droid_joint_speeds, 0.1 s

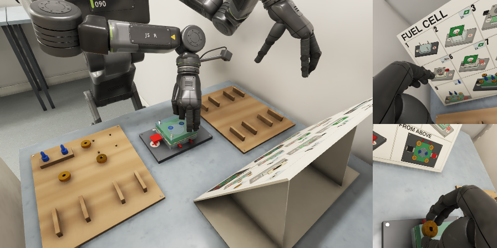R joints 78 0 -96 75 45 -95 112, 517 35 62, 0 0 -100, 82 -57 0, 24, tips 17 27 124, 24 65 126, 7 66 125, -10 43 56, -22 42 51. L joints 66 23 -36 82 24 -100 43, 618 225 235, 0 -1 -100, -94 -33 0, 96, tips 15 12 123, 21 -106 124, 4 -106 125, -13 -107 122, -28 -105 102. Torso joints 357. Base. Camera 889 -249 446, -63 45 -64, 56 83 3

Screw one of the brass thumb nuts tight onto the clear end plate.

[0.14, 0.61, -0.18, 0.58, -0.08, 1.38, -1.56, 0.72, 0.005, 0.010, 0.000, 0.000, 0.000, 0.000, 0.000, 0.000, 0.000, 0.000, 0.000, 0.000, 0.000, 0.000, 0.000, 0.00, 0.00, 0.00, 0.00, 0.00, 0.00, 0.00, 0.00, 0.000, 0.000, 0.000, 0.000, 0.000, 0.000, 0.000, 0.000, 0.000, 0.000, 0.000, 0.000, 0.000, 0.000, 0.000, 0.000, 0.000, 0.000, 0.00]
